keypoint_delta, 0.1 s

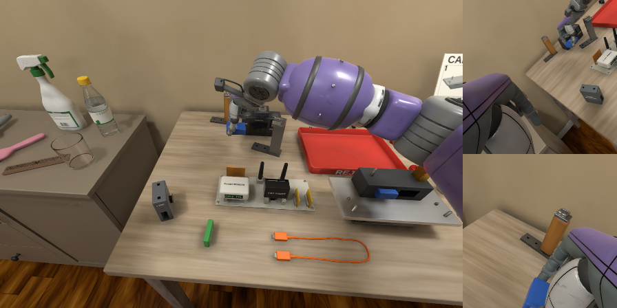R -3 328 473, -26 97 0, -2 -1 100, 20, tips 15 22 124, 15 69 125, 6 45 62, -10 42 56. L -354 106 102, 0 100 0, -38 0 -93, 29, tips 15 -16 124, 15 -77 125, 7 -44 74, -10 -40 66. Base. Head -18 43. Camera 435, 0 68 73, 100 0 0

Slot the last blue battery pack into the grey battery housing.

R525476461503500504497500473t501519496i503481495m500500500r500500500 L500500500498500496502500504t500500500i500501500m500500500r500500500 B500500500
